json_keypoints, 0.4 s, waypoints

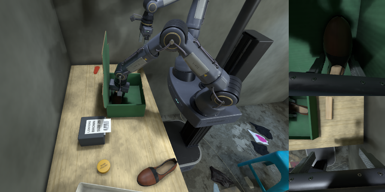R 332 -301 1083, 10 0 -100, 0 -100 0, 110. L 514 -83 855, 11 -22 -97, 96 -22 15, 56. Base. Camera 562 570 1515, -23 -67 -71, -97 22 11
{"right": {"points": [320.8, -301.4, 1202.4, 332.5, -236.4, 1082.9, 332.4, -366.4, 1082.9]}, "left": {"points": [501.4, -57.3, 971.1, 550.5, -91.3, 860.4, 477.7, -75.0, 848.8]}, "base": [0.0, 0.0, 0.000]}

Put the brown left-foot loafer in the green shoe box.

{"right": {"points": [320.9, -301.5, 1202.3, 332.5, -236.4, 1082.9, 332.4, -366.4, 1082.9]}, "left": {"points": [501.4, -56.9, 971.2, 556.8, -92.3, 861.5, 471.4, -73.1, 847.9]}}
